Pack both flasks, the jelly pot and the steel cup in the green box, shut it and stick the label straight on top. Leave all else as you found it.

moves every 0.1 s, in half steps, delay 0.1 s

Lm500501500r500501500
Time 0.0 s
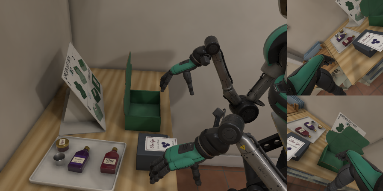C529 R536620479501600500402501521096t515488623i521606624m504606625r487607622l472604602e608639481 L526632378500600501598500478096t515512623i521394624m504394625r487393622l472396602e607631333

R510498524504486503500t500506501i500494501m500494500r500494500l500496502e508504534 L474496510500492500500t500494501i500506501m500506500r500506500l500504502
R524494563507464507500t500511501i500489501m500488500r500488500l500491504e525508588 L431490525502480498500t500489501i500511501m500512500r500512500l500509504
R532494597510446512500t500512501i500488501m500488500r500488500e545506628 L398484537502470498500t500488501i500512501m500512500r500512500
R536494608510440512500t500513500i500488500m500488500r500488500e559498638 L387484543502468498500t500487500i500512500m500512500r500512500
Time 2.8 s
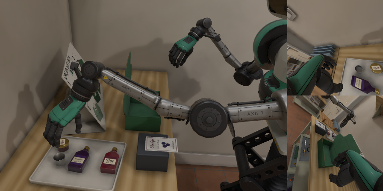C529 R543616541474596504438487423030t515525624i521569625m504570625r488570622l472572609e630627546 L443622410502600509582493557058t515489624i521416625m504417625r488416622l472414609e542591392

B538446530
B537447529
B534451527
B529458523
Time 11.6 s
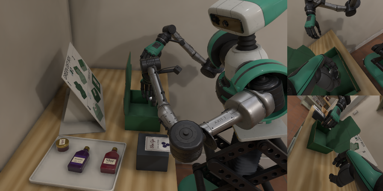C529 R511632566474597501448487416030t515525624i521569625m504570625r488570622l472572609e598639590 L515639491506600493497493400028t514475624i521433625m504430625r488437622l472435609e532614394

hold
Lm501507498
L500506500m500507498
L500522500499500502500
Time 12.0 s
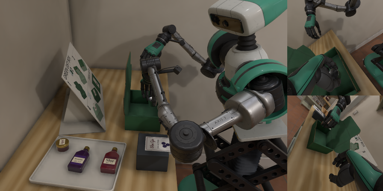C529 R511632566474597501448487416030t515525624i521569625m504570625r488570622l472572609e598639590 L515639491506600493497493400029t515475624i521433625m504430625r488437622l472435609e532615394

L499544502
L501568504501502503500
L501580504
L500580500
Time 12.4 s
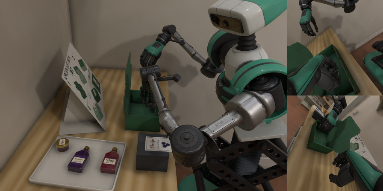C529 R511632566474597501448487416030t515525624i521569625m504570625r488570622l472572609e598639590 L515649491505600493496493400029t515475624i521433625m504430625r488437622l472435609e534618393

L500564500
L500544500
L500524500t501492499i499503500m500504499
L500510500t500499500i500501500m500501500
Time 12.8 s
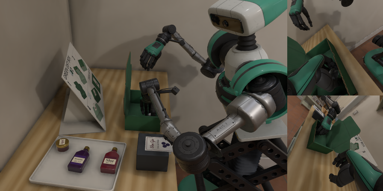C529 R511632566474597501448487416030t515525624i521569625m504570625r488570622l472572609e598639590 L515661492505600493496493400029t515475624i521433625m504430625r488437622l472435609e537624393

L500504500t500501500i500499500m500499500r500499500l500499500
Lt500501500i500498500m500498500r500498500l500498500
L500502500t500501500i500498500m500497500r500497500l500497500
Lt500502500i500497500m500497500r500497500l500497500
